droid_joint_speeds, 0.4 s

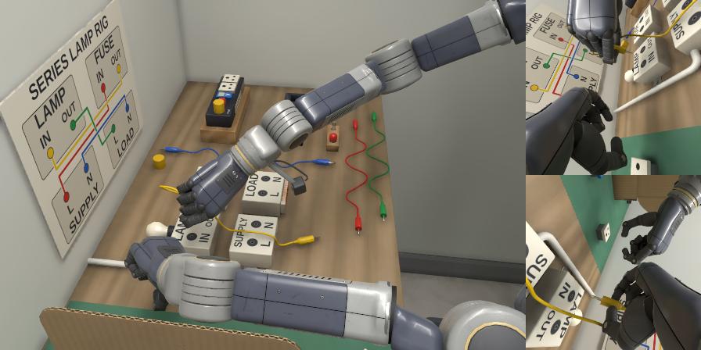R joints 6 57 -71 58 27 -30 -34, 694 54 111, 76 -17 -63, 21 98 -1, 1, tips 18 34 106, 19 56 108, 6 45 62, -10 43 56, -22 42 51. L joints 34 58 -63 46 94 -44 -87, 710 205 87, 48 -2 -88, -39 89 -24, 15, tips 17 -26 107, 17 -68 108, 6 -44 75, -10 -40 66, -21 -39 60. Torso joints 588. Base. Camera 467 650 698, 11 -77 -63, -99 -13 -1

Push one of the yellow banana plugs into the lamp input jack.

[-0.07, -0.05, -0.03, -0.30, 0.08, 0.29, -0.12, 1.00, -0.003, -0.005, 0.004, -0.002, 0.004, 0.004, 0.000, 0.000, 0.000, 0.000, 0.000, 0.000, 0.000, 0.000, 0.000, 0.00, 0.00, 0.00, 0.00, 0.00, 0.00, 0.00, 0.84, 0.000, 0.000, 0.000, 0.000, 0.000, 0.000, 0.000, 0.000, 0.000, 0.000, 0.000, 0.000, 0.000, 0.000, 0.000, 0.000, 0.000, 0.000, 0.000]
